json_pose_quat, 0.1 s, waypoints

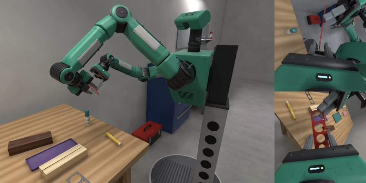R 525 376 231, -11 81 -57, 45 55 70, 49. L 465 450 238, 6 -81 -58, -46 -54 71, 29. Camera -92 1036 505, 43 -84 -34, -89 -46 1
{"right": {"position": [0.525, 0.376, 0.231], "rotation": [0.156, -0.181, -0.867, -0.437], "gripper": 0.049}, "left": {"position": [0.465, 0.450, 0.238], "rotation": [0.439, 0.866, -0.198, 0.133], "gripper": 0.029}}

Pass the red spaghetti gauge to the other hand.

{"right": {"position": [0.525, 0.375, 0.231], "rotation": [0.157, -0.183, -0.865, -0.439], "gripper": 0.040}, "left": {"position": [0.465, 0.460, 0.242], "rotation": [0.441, 0.866, -0.196, 0.133], "gripper": 0.030}}
